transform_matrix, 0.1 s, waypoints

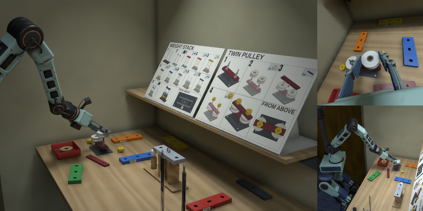R 636 11 115, 80 1 -61, 2 -100 0, 57. Camera -325 -1220 628, 72 65 -25, 67 -74 0
matrix: 0.606 0.016 0.795 0.636 0.011 -1.000 0.012 0.011 0.795 0.002 -0.606 0.115; gripper: 0.057

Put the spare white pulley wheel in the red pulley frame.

matrix: 0.608 0.011 0.794 0.636 0.007 -1.000 0.009 0.011 0.794 0.000 -0.608 0.113; gripper: 0.046
